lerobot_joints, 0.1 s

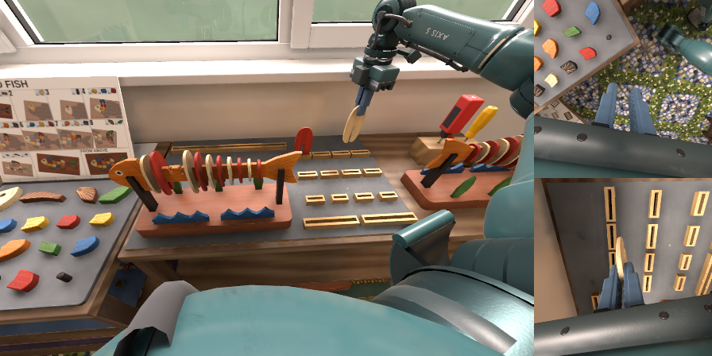R joints 118 66 -109 75 -82 99 -75, 478 -487 920, 1 -1 -100, -99 13 -1, 5. L joints 115 70 -83 117 113 -113 -15, 343 310 990, 1 1 -100, -92 -39 -1, 17. Torso joints 243. Base. Head -24 45. Camera 104 -33 1173, 65 -29 -71, -41 -91 0
{"right_j1.pos": 117.5, "right_j2.pos": 65.9, "right_j3.pos": -109.0, "right_j4.pos": 74.6, "right_j5.pos": -81.6, "right_j6.pos": 98.7, "right_j7.pos": -74.8, "right_grip.pos": 5, "left_j1.pos": 115.2, "left_j2.pos": 70.1, "left_j3.pos": -82.6, "left_j4.pos": 117.1, "left_j5.pos": 112.6, "left_j6.pos": -113.2, "left_j7.pos": -15.0, "left_grip.pos": 15, "t1.pos": 242.7, "forward.pos": 0.0, "left.pos": 0.0, "turn_left.pos": 0.0, "pan.pos": -24.0, "tilt.pos": 44.9}

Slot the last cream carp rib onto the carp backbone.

{"right_j1.pos": 118.1, "right_j2.pos": 63.6, "right_j3.pos": -106.3, "right_j4.pos": 80.9, "right_j5.pos": -79.0, "right_j6.pos": 100.6, "right_j7.pos": -73.7, "right_grip.pos": 5, "left_j1.pos": 115.2, "left_j2.pos": 70.1, "left_j3.pos": -82.5, "left_j4.pos": 117.2, "left_j5.pos": 112.7, "left_j6.pos": -113.2, "left_j7.pos": -15.0, "left_grip.pos": 15, "t1.pos": 242.7, "forward.pos": 0.0, "left.pos": 0.0, "turn_left.pos": 0.0, "pan.pos": -23.9, "tilt.pos": 44.9}
